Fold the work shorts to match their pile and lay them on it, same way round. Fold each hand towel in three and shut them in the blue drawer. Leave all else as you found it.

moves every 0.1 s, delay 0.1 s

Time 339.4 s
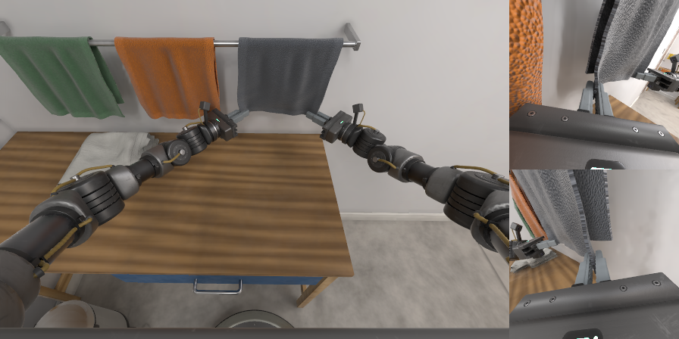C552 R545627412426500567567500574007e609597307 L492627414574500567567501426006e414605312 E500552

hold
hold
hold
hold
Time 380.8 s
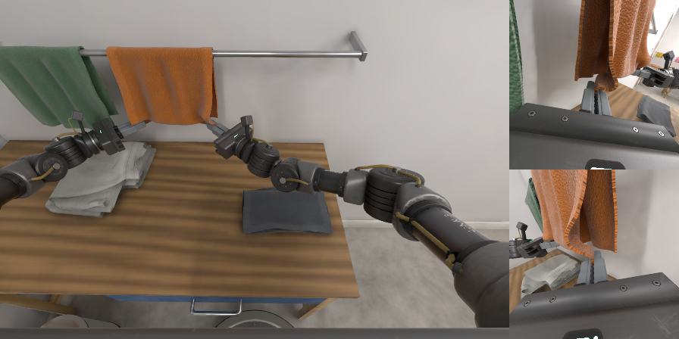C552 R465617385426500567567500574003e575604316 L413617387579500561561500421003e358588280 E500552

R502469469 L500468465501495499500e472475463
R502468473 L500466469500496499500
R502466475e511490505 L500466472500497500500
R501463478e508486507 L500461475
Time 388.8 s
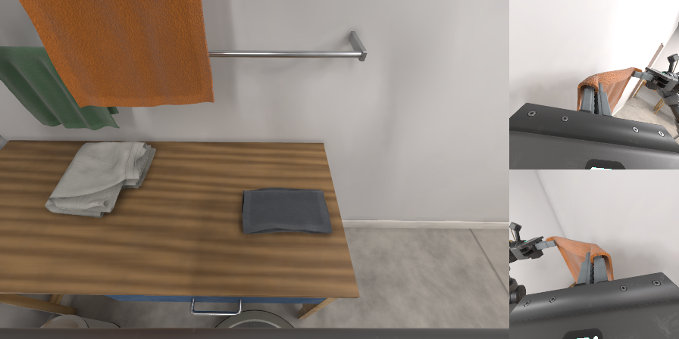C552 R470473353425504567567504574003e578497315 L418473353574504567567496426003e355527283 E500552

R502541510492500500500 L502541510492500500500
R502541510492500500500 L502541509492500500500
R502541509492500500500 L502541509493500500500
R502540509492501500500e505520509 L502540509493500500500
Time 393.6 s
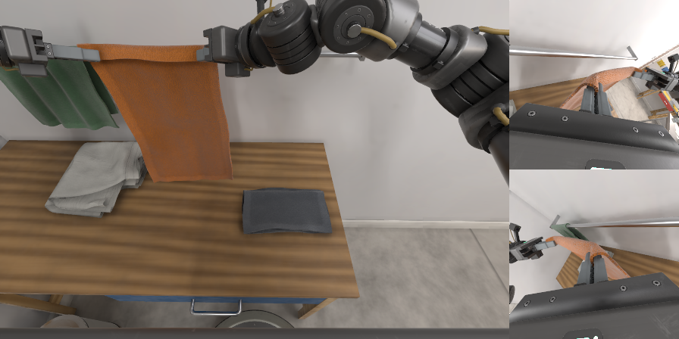C552 R472559370426539555567543561003e584547330 L419559370574538555567457439003e349557278 E500552

R500504496 L501503495
R500508490 L501508490
R500514483 L500514484
R500518479 L500518479
R500521477 L500520477500501500500
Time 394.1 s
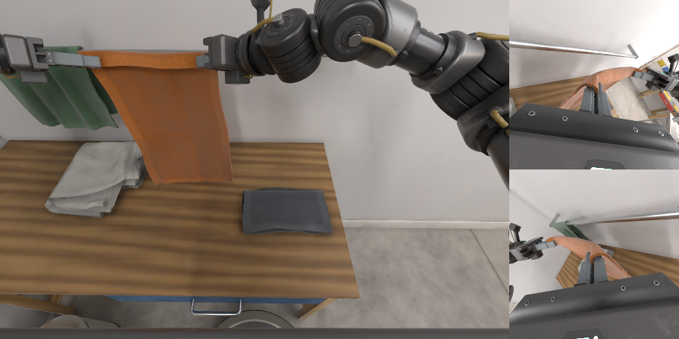C552 R472563366426539555567543561003e585550330 L419563366574538555567457439003e346559271 E500552

R501521477 L500520476
R501521477 L500521477
R500521477e499512499 L500521477
R500521477e499512499 L500521477
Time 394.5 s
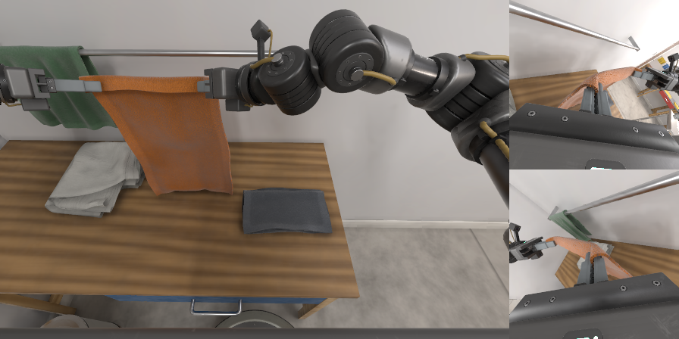C552 R472571357426538555567543561003e585556330 L419571357574539555567457439003e343558261 E500552

R500521477e499512499 L499521477
R500521477e497516499 L500521477
R500520477e496516499 L500520477
R500521477e495516499 L500521477
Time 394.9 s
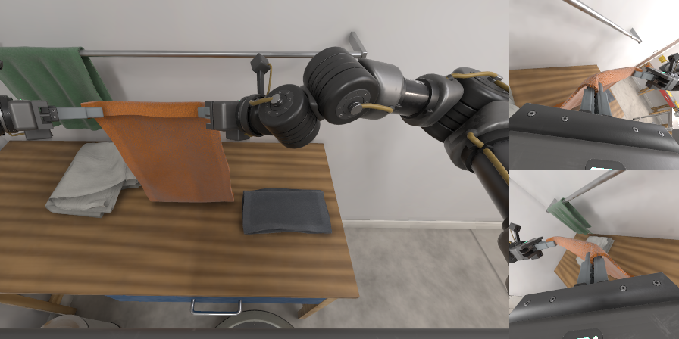C552 R472580348426538555567543561003e584562330 L419580348575538554567457439003e341555251 E500552

R500521477e496516499 L500521477
R500522477e495519498 L500521477
R500521478e495520497 L500520478
R500521478e494522496 L500521478
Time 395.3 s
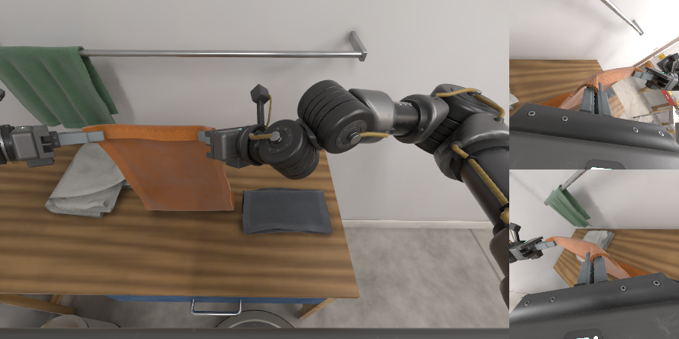C552 R472588338426538555567543561003e582569329 L419588339575538554567457439003e340550243 E500552

R500521478e495525495 L500521477
R500520477e495529494 L500521477
R500520477500501501500e497533491 L500520477
R500517481e498532490 L500517481
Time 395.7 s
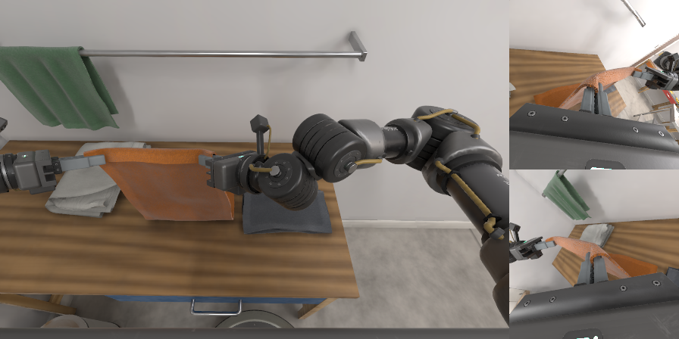C552 R472596329426538555567543561003e580580326 L419596330575538554567457439003e340546238 E500552

R501513486e500528490 L500513486
R501506493e500517493 L500507493
R501502498500500500500
hold
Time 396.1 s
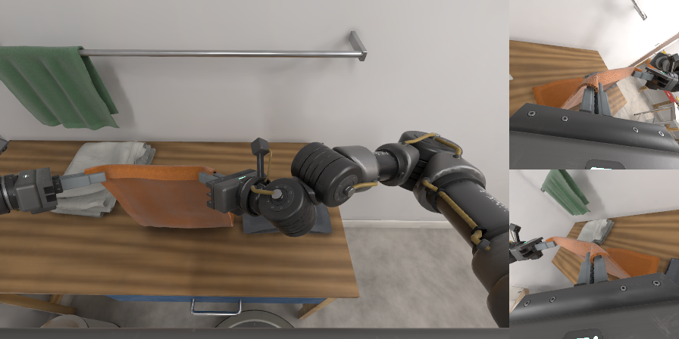C552 R472601325426538556567543560003e580588323 L419601325575538554567457439003e340545237 E500552

hold
hold
R500500500
R499500501
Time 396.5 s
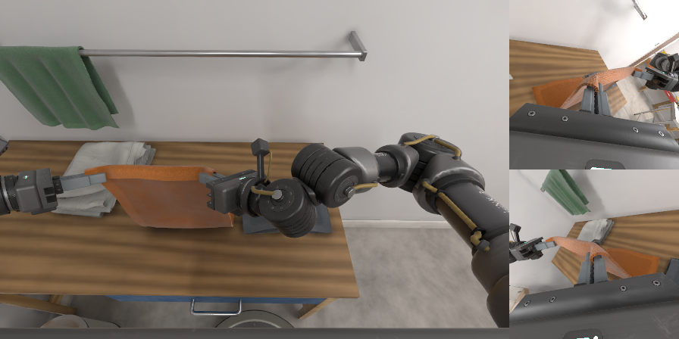C552 R472601325426538555567543560003e580588323 L419601325575538554567457439003e340545237 E500552

hold
hold
hold
hold
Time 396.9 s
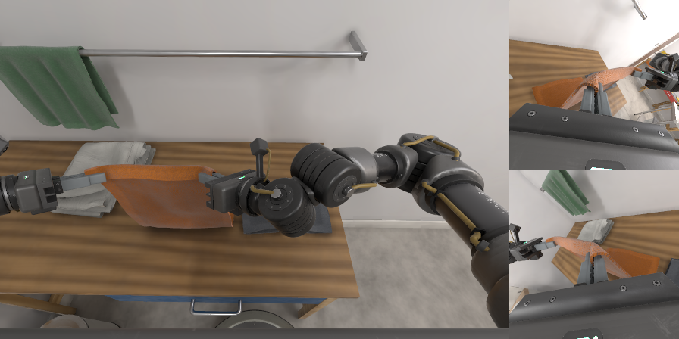C552 R471601325426538555567543560003e580588323 L419601325575538554567457439003e340545237 E500552

hold
hold
hold
hold
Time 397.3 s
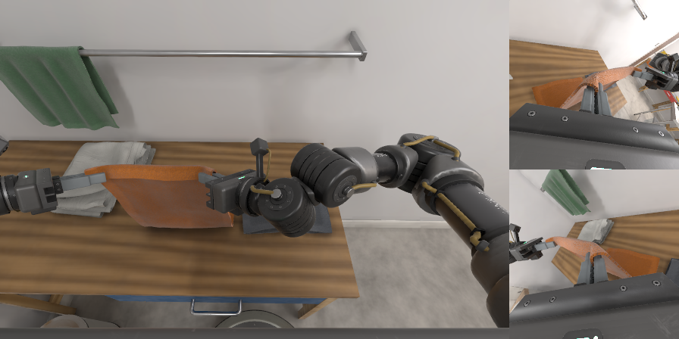C552 R471601325426538556567543560003e580588323 L419601325575538554567457439003e340545237 E500552

hold
hold
hold
hold
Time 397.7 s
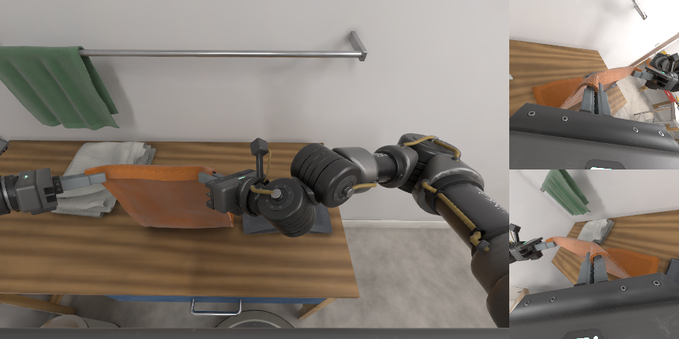C552 R471601325426538556567543560003e580588323 L419601325575538554567457439003e340545237 E500552

hold
hold
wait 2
R500506498500499500500 L501506499
R500512499 L501512500
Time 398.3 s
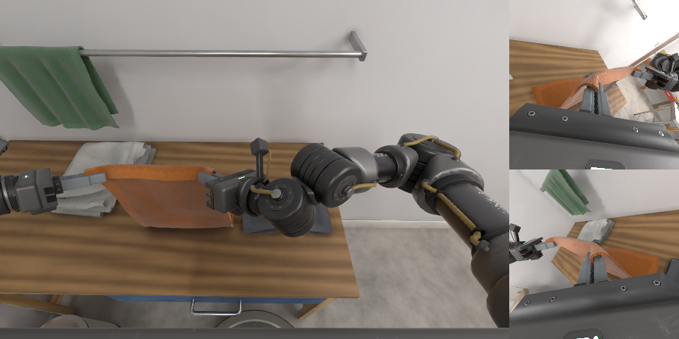C552 R471601325426538555567543561003e581591322 L419601325575538554567457439003e340545237 E500552

R502514503499500500500 L501514503499499500500
R502511508497500500500 L500512509497499500500
R501513514495500500500 L500515515495500500500
R500518520494500500500 L500519519494500500500
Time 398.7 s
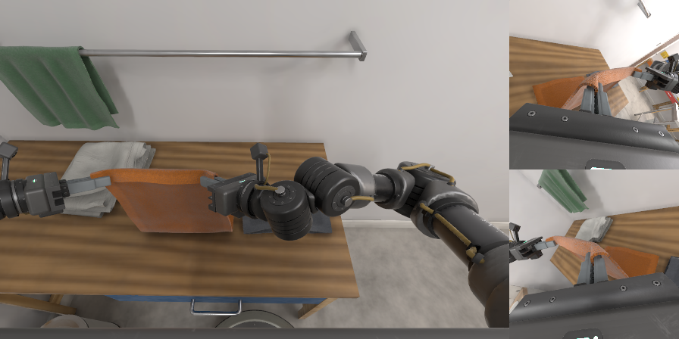C552 R472606327426540554567544560003e584601316 L419606327574540554567456440003e339550241 E500552

R501521522493500500500 L500521522493500500500
R502521522493500501500 L501521522493500500500
R502520521493500501500 L502519522493500500500
R501520521493500500500 L502520520493499500500
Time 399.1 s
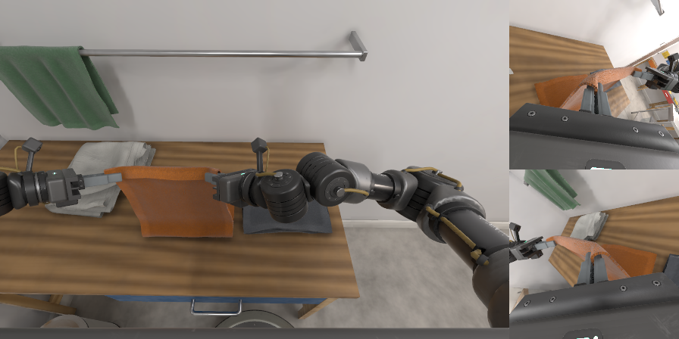C552 R472614335426544550567549556003e588603313 L419614335575544550566450444003e341560249 E500552

R501520521493500500500 L501520521493499500500
R501521521493500500500 L500520521493500500500
R502522521492500500500 L500520522493500501500e508517524
R502521521492500500500 L501521521492500501500e509515525
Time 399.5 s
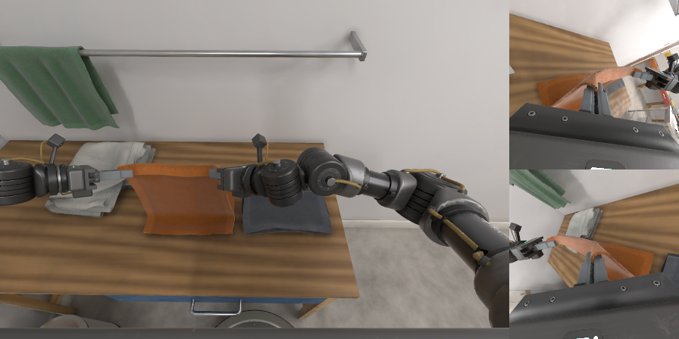C552 R472623344426549545567554551003e588604313 L420623344575549545566445449003e344569258 E500552

R502519521493501500500 L502520521493500500500e510515525
R501520521493501500500 L501520521493500500500
R501520521493500500500e496497503 L500520521493499500500
R501520521493500500500e495496504 L500520521493499500500
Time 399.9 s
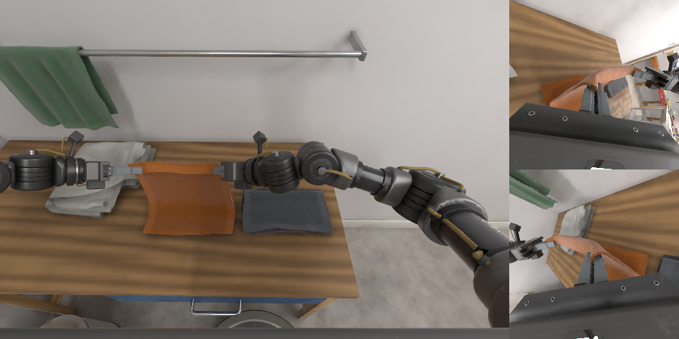C552 R473631352426553540567559545003e587603313 L420631352575553540566441454003e348575268 E500552

R501520521493500500500 L501521522493500500500
R501519520493500500500 L501520521493500501500
R501515517495500500500 L501516517494500501500
R501511513496501500500 L501511512496499501500
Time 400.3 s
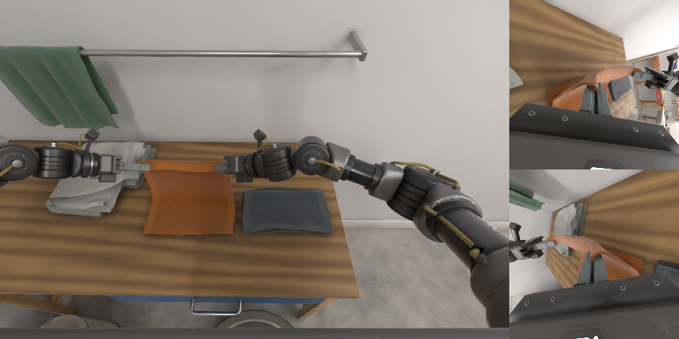C552 R473639361426557535567563539003e584602315 L420639361575557535567437460003e354579278 E500552

R500506506 L501505506498499500500
R501502501499500500500 L500502500
R501503495499500500500 L500504495498500500500
R501507490497500501500 L500507490497500500500
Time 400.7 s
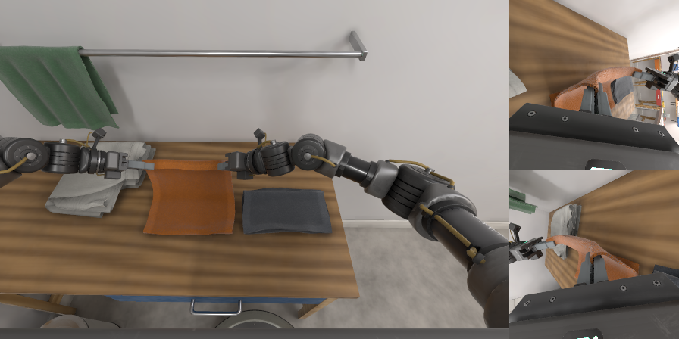C552 R473641363426558533567564537003e583602315 L420641363574558534567436463003e355580280 E500552

R501512484495500501500 L501512484495500499500
R501515479493500501500 L501515479494500499500
R501516476493500501500 L501516476493501499500
R501517475493499501500 L501517475493501499500
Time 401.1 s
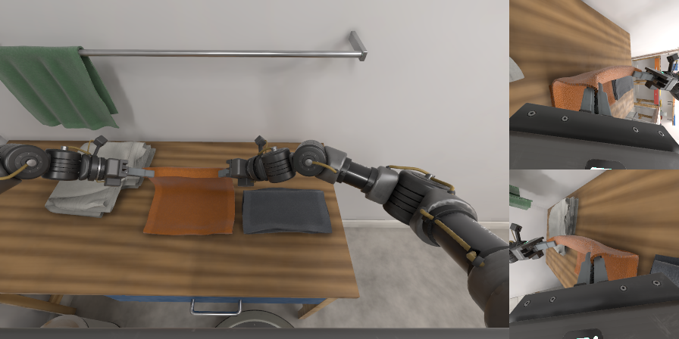C552 R473646356425559529566567533003e584607312 L421646357575559530566433467003e354582277 E500552

R501518476493499501500e504509492 L501517476493501499500
R501517477493500501500e504508492 L501517477493500499500
R501516477493500501500 L501516477493500499500
R502517476493500501500 L501517476492500499500
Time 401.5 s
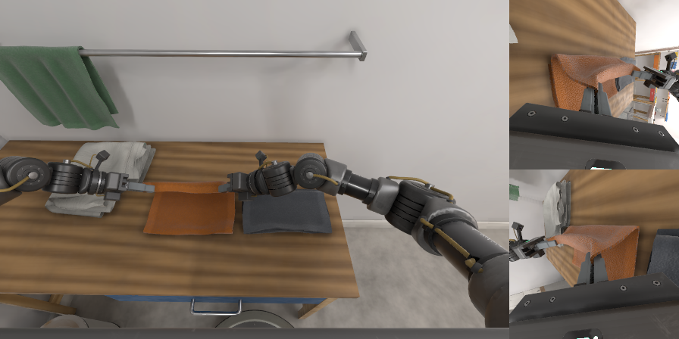C552 R474653347424561523565571526003e586610308 L421653347576561523565429473003e353583274 E500552

R501517475493499501500 L501517476493500499500
R501517476493500501500 L501517476493500499500
R501517476493500501500 L501516476493500499500
R501517477493500501500 L501516476493501499500
